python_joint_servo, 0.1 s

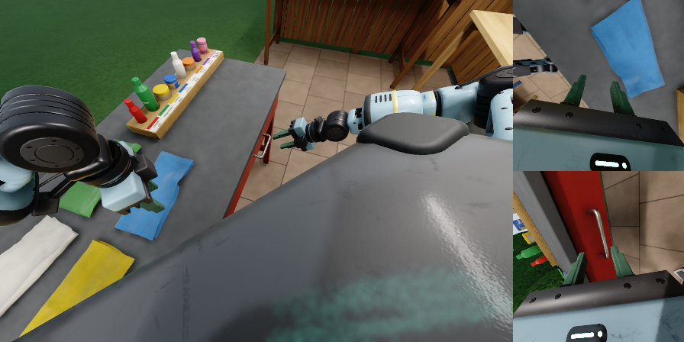R joints 95 77 -108 110 75 -5 -95, 485 -329 767, 58 50 -64, -50 -39 -77, 44. L joints 114 30 -84 120 89 -94 -1, 401 86 934, 0 -1 -100, 100 -1 0, 45. Torso joints 399. Base. Head -31 61. Camera 173 -34 1285, 42 -25 -87, -52 -85 0
right.servo_j([1.662, 1.348, -1.879, 1.917, 1.315, -0.091, -1.658])
right.gripper.move(0.044)
left.servo_j([1.994, 0.529, -1.472, 2.093, 1.561, -1.647, -0.020])
left.gripper.move(0.045)
torso.move(0.399)
base.move(0.000, 0.000, 0.000)
head.move(-0.546, 1.061)

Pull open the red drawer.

right.servo_j([1.573, 1.291, -1.815, 1.856, 1.243, -0.072, -1.600])
